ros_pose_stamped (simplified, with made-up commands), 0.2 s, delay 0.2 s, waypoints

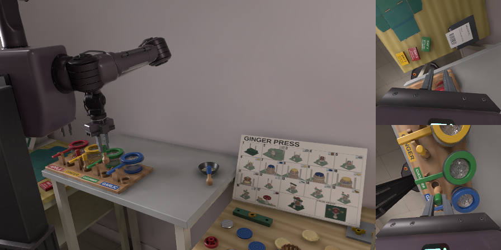R 277 -106 145, 0 -1 -100, 87 -49 1, 18. L 502 245 112, 0 0 -100, 68 -74 0, 24. Base. Camera -748 -776 636, 91 26 -33, 25 -97 -7
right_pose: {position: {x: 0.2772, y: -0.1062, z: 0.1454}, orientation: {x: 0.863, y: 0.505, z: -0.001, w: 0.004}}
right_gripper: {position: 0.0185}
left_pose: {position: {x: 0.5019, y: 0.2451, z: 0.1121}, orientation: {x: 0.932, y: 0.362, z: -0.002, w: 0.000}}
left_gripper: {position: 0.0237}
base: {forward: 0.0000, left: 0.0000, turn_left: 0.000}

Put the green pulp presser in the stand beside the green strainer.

right_pose: {position: {x: 0.2710, y: -0.0953, z: 0.1184}, orientation: {x: 0.858, y: 0.514, z: 0.002, w: 0.002}}
right_gripper: {position: 0.0085}
left_pose: {position: {x: 0.5019, y: 0.2452, z: 0.1119}, orientation: {x: 0.932, y: 0.362, z: 0.000, w: 0.003}}
base: {forward: 0.0001, left: 0.0002, turn_left: 0.000}
